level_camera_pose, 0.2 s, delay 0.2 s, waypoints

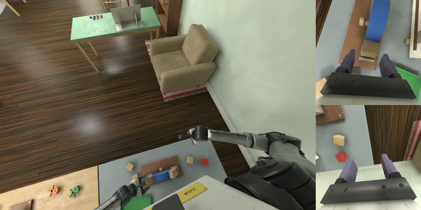R 242 780 95, 0 100 0, -27 0 96, 64. L -86 902 -194, 65 73 22, 33 -1 -94, 64. Base. Camera 1008, 0 91 41, 100 0 0
R561695274500600500473500596064 L478725201565573522533499406064 B500500500

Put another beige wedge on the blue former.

L472723203539587530562499421064 B500500499
